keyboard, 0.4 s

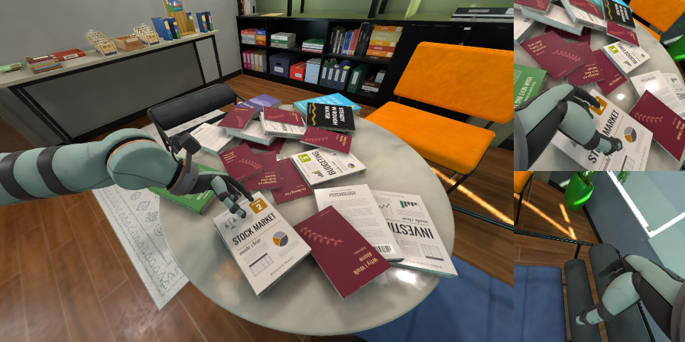R 618 338 -21, -1 100 1, 100 1 1, 47, tips 13 -2 105, 13 80 105, 5 37 62. L -43 305 202, 72 51 -47, -14 -56 -82, 41, tips 13 -3 104, 13 -76 105, 5 -36 62. Base. Head 10 23. Camera 1147, -5 72 69, 100 7 0

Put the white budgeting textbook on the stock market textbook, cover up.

R> a38 w47 i2 q15 j6 x11 thumb 0 8 0 index 0 -10 0 middle 0 0 -1 L> d6 r21 w7 k9 q13 l3
